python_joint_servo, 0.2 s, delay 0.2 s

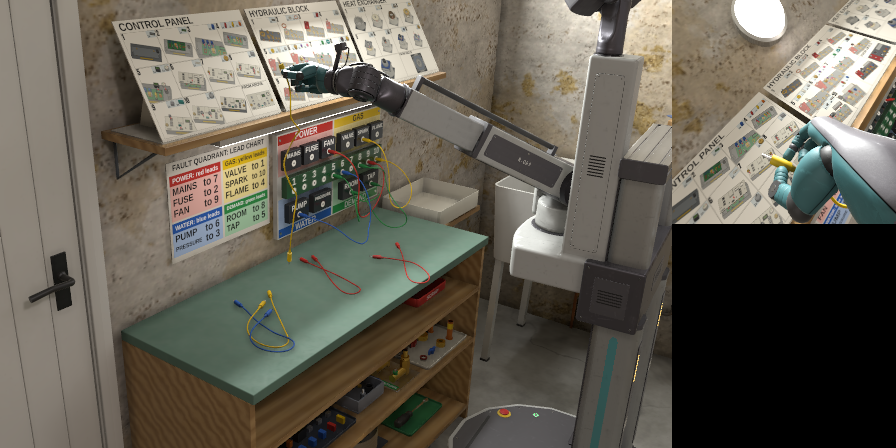R joints -52 116 216 -69 -59 146, 659 522 698, 81 58 -5, 58 -81 -1, 0, tips 19 35 105, 19 59 104, 7 33 76, -8 30 69, -17 31 61. Torso joints 688. Base. Camera -425 2015 1027, 48 -79 -37, -85 -53 2
arm.servo_j([-0.911, 2.030, 0.216, -1.207, -1.037, 2.541])
arm.gripper.move(0.000)
arm.move_thumb(0.019, 0.035, 0.105)
arm.move_index(0.019, 0.059, 0.104)
arm.move_middle(0.007, 0.033, 0.076)
arm.move_ring(-0.008, 0.030, 0.069)
arm.move_little(-0.017, 0.031, 0.061)
torso.move(0.688)
base.move(0.000, 0.000, 0.000)

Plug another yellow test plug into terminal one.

arm.servo_j([-0.910, 2.030, 0.216, -1.205, -1.036, 2.540])
arm.move_thumb(0.018, 0.037, 0.103)
arm.move_index(0.019, 0.055, 0.102)
arm.move_middle(0.007, 0.034, 0.077)
arm.move_ring(-0.008, 0.030, 0.068)
arm.move_little(-0.017, 0.031, 0.062)
